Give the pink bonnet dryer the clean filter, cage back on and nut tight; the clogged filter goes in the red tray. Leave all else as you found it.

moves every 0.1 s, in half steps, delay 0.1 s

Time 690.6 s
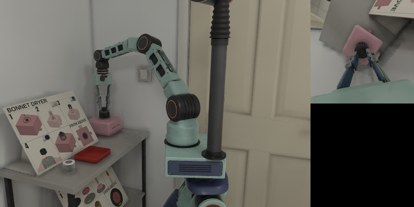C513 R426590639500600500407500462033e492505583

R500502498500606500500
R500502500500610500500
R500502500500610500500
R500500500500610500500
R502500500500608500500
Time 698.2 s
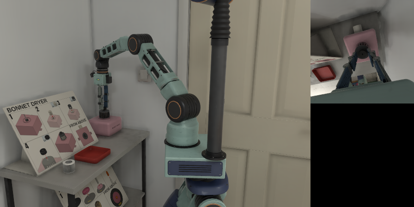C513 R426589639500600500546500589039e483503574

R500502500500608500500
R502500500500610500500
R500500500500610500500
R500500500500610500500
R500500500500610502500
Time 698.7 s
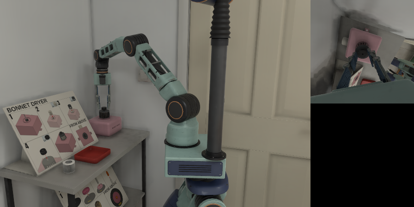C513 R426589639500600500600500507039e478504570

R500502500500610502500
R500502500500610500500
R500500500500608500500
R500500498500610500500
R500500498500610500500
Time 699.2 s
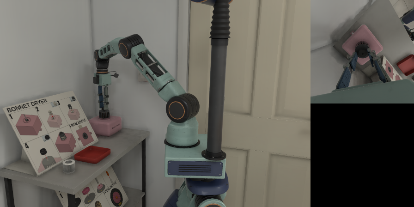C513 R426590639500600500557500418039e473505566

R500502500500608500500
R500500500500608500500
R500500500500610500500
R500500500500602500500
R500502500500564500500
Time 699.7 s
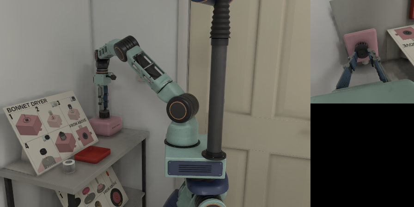C513 R426590639500600500460500408039e469508563

R500500500500514500480
R500500500500456500500
R500500502500414500500
R500500500500394500500
R498498500500390500500
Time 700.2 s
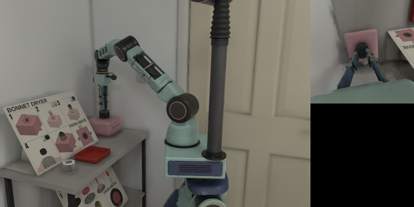C513 R426590639500600500483500401027e469508563

R498498500500392500500
R498498500500390500500
R498498500500388500500
R498498502500390500490
R498498502500392500500
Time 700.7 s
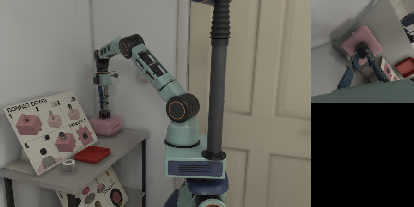C513 R426590639501600500576500435027e474505566

R498498502500392500500
R498498502500388500500
R498498502500390500500
R498498502500390500500
R498498502500390500500
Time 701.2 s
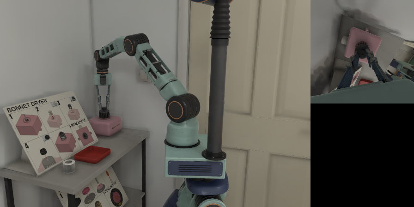C513 R427590639500600500595500531027e479503570

R496498501500390500500
R496498501500392498500
R496498501500390500500
R496498501500388500500
R496498501502388500500
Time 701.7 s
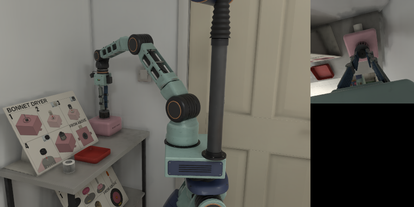C513 R427590639500600500522500597027e483503574

R496498501500390500500
R496498501500390500500
R496498501500390500500
R496496499500390500500
R496496499500392502500e522502519
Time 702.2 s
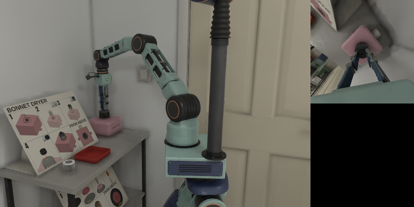C513 R427590639501600500428501569027e487503578

R496496499500390500500
R496496499500390500500
R496494499500390500500
R496494499500398500500
R498494500500436500500
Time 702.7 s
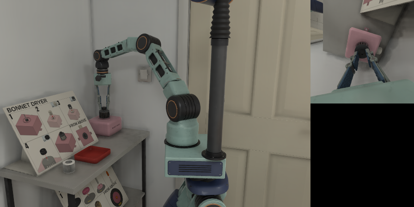C513 R427590639500600500403500474027e492504582

R498494500500476500500
hold
hold
hold
R498494500500510500512
R498494500500548500500
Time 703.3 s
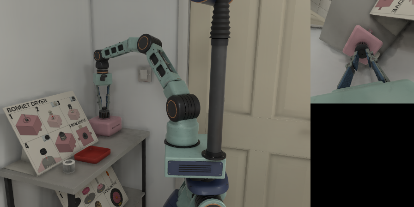C513 R427590639500600500410500456027e493505583

R498498498500588500500
R500502500500606500500
R500502500500608502500
R500500500500610502500
R502500500500610500500
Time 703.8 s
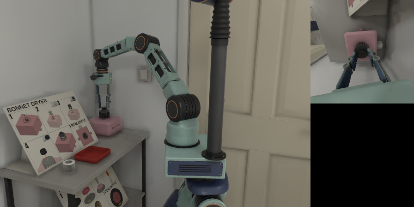C513 R426589639500600500404500528039e490504580

R500500500500608500500
R500500500500610500500
R500500500498610500500
R500502500500610502500
R500502500500610502500
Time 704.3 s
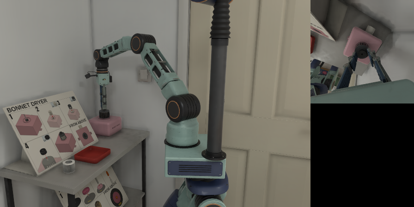C513 R426589639500600500476500597039e485503576

R500498498500610500500
R500500500500608500500
R500502500500610500500
R500502500500610500500
R500500500500608502500
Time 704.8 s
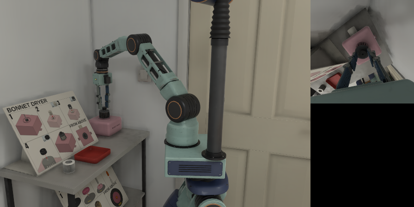C513 R426589639500600500571500571039e481503572

R500500500500608502500
R502500500500608500500
R500502500500608500500
R498500500500610500500
R500500500500610500500
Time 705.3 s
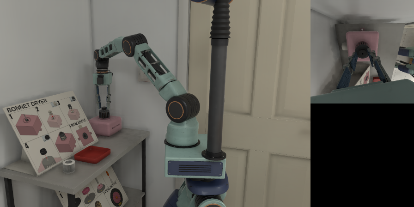C513 R426589639500600500597500477039e476504568

R500500500500608502500
R500500500500610502500
R500500500500610500500
R500502500500610500500
R500502500500608500500
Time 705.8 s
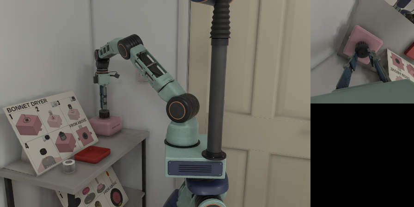C513 R426589639500600500529500404039e472506565

R500500500500608500500
R500500500500602500500
R500500498500564500500
R500500500500516500480
R500500500500458500500
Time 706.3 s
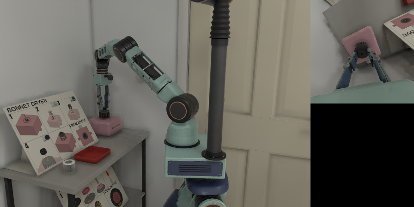C513 R426590639500600500445500417039e468508562

R500500500500416500500
R500500500500396500500
R498500500500394500500
R500500500500392500500
R500500500500394500500
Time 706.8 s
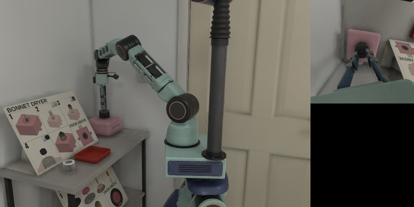C513 R426590639500600500512500401027e471507565

R500500500500394500500
R498500502500394500500
R498500502500394500500
R498498502500392500500
R498498502500394500500
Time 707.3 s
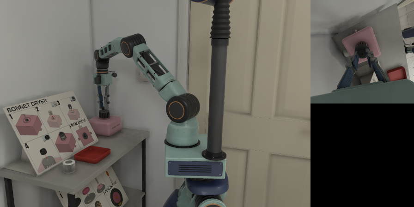C513 R427590639500600500590500456027e476504568

R498498502500394500500
R498498502500392500500
R498498502500394500500
R496498501502394500500
R496496501502394500500
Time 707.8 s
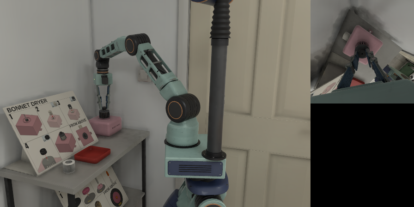C513 R427590639500600500585500552027e480503571

R496496501500394500500
R496498501500394500500
R496500501500392500500
R496498499500400502500
R496498501502438502500
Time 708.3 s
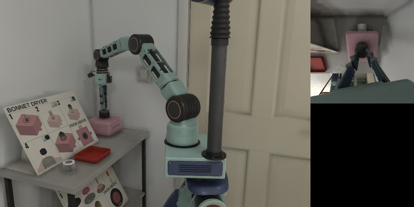C513 R427589639501600500502500600027e484503575

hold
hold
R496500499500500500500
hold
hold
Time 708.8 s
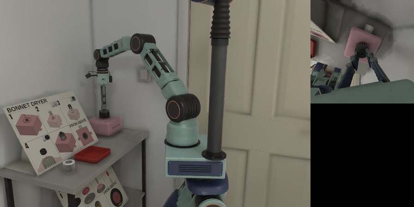C513 R427589639500600500474500597027e485503576

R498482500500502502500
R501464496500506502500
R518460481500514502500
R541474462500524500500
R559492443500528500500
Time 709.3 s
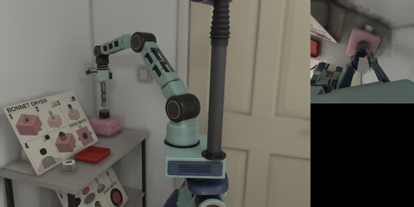C513 R428583637500600500478500598028e487500574

R568512431498528500500
R573524426498528500500
R572532430498528498500
R564550438498532498500
R549572451498534500500
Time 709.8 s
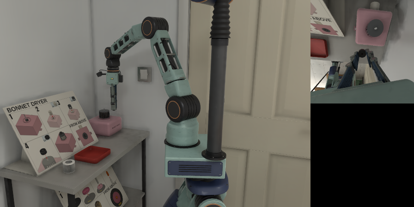C513 R446587620499600501505499600027e500485558

R531590470498532500500
R515598487498528500500
R503596495500526498500e470524535
R500588498500522500500
R500564500500516500500
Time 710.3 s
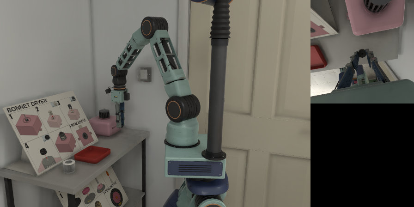C513 R453610612500600500533500594027e498487559

R500544502502510500500
R500530500
R500522498
R500512500
hold
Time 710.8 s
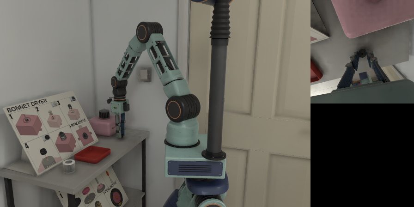C513 R453622612500600500541499591027e493491564

hold
R500500500500500500514
hold
hold
hold
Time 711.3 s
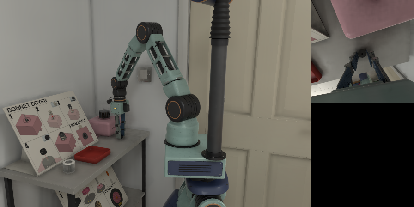C513 R453623612500600500541499591038e493491564

R500496500
R500474500501504504500
R500448500505510507500
R500418500506514509500
R498402502508516510539
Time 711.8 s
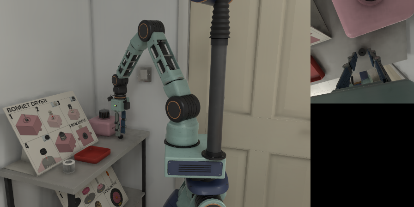C513 R453617612498600502544499590041e496488561

R494394509508518512500
R484400517508518512500
R462416535508518512500
R444432551508518512500
R433444563510518512500
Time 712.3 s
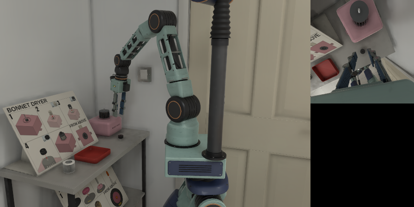C513 R449591616488599511558498581044e507480549

R433454565509518514500
R436480562511518515500
R443510555511520515500
R459526536508516512500
R481528521507508508500
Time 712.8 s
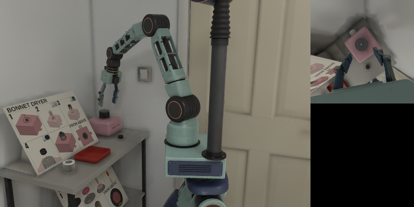C513 R432583633479595522572499570080e499484554

R494518507
R498508502502502502500
hold
R500502500
hold
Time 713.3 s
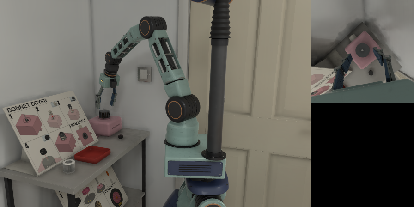C513 R429587636477594526575500566080e497486556

hold
R497520505
R492540509
R489548512
R492544510
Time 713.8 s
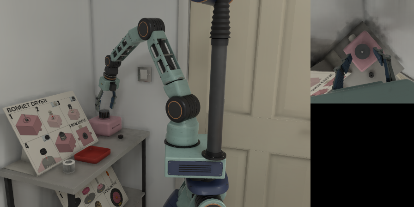C513 R428593637477594526575500566080e495487558

R494534509
R494524507
hold
R500502502
hold
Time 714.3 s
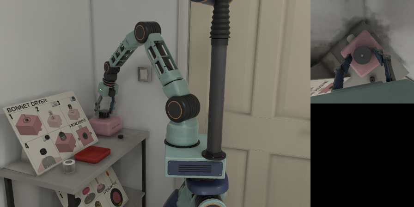C513 R427600639477594526575500566080e492490561

R500500500500500500472
R500500500
hold
hold
hold
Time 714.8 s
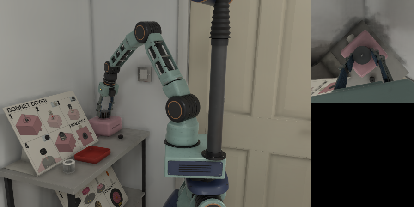C513 R427599639477594526575500566058e492490561

hold
hold
R500500500500500500490
hold
hold
hold
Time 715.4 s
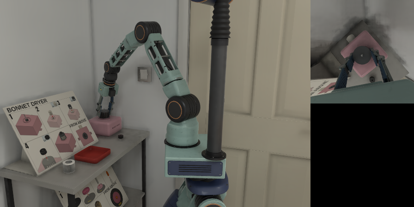C513 R427599639477594526575500566057e492490561

hold
R500484500
R500462500
R500436500
R504422499
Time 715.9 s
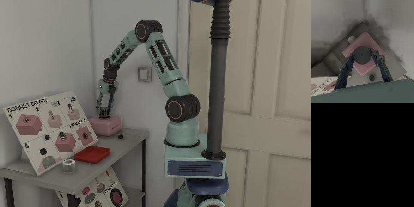C513 R427594639477594526575500566057e493489560

R517420496500502500500
R537438490500506500500
R563478485500508500500
R584518481498508500500
R594536481498506500500
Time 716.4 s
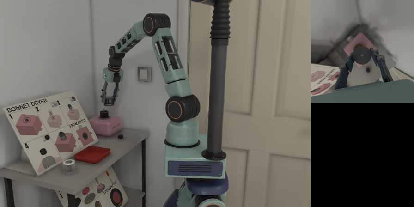C513 R437580636478594527577500563057e501483553

R592542479500506498500
R582554481500508498500
R569572484498508498500
R545586491498506500500
R524596495500506500500
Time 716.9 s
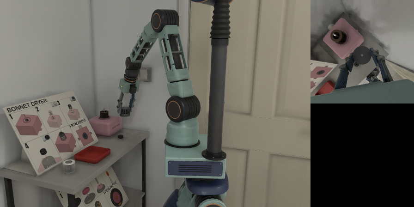C513 R459596631480594528581500558057e510479548

R509594498500508498500
R502584498
R500562500500504500500
R500542500
R498528500
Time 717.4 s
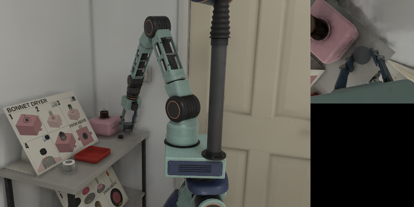C513 R461617631482594529584500554057e502485559

R500522500
R500512500
hold
hold
R500500500
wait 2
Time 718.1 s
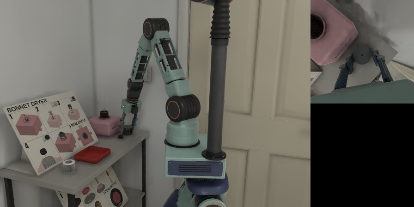C513 R461621631481594529584500554057e500487562

hold
R500500500500500500523
hold
hold
hold
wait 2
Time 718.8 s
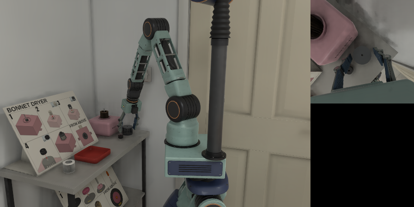C513 R461621631481594529584500554081e500487562

R501492496
R506470489500498500500
R514444481500496500500
R518418473498496500500
R507404475498494500489
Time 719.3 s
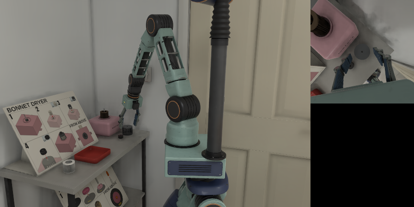C513 R463612628481594529583500555081e504483556

R481406486498492500500
R451414502498492498500
R425426515498492498500
R416436521500494500500
R413440522500494500500
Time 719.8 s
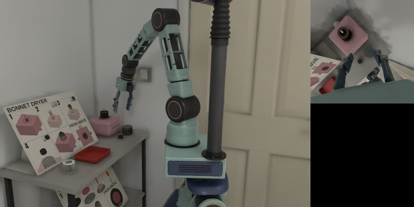C513 R452589627480594527579500561070e510479546

R413452522500492500500
R418484528500492500500
R433512527500494500500
R459526520500494502500
R483524511
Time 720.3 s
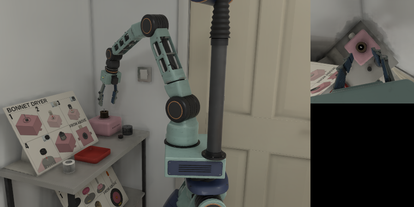C513 R431583634479595525575499566070e499484553

R497514505
hold
R500502500
hold
hold
hold
